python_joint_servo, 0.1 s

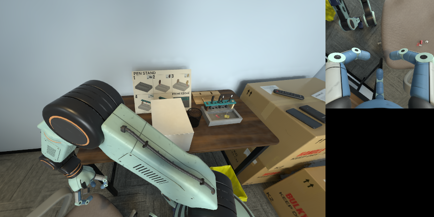R joints -18 32 100 4 56 -33, 376 160 732, -34 1 -94, 62 75 -22, 48, tips 0 -32 133, 28 16 133, -28 16 132. Torso joints 128. Base. Head -58 42. Camera 33 139 1384, 40 -63 -67, -85 -53 0
arm.servo_j([-0.313, 0.554, 1.743, 0.062, 0.980, -0.575])
arm.gripper.move(0.048)
arm.move_thumb(0.000, -0.032, 0.133)
arm.move_index(0.028, 0.016, 0.133)
arm.move_middle(-0.028, 0.016, 0.132)
torso.move(0.128)
base.move(0.000, 0.000, 0.000)
head.move(-1.010, 0.732)

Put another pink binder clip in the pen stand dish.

arm.servo_j([-0.416, 0.658, 1.682, 0.013, 0.891, -0.627])
arm.move_index(0.027, 0.016, 0.132)
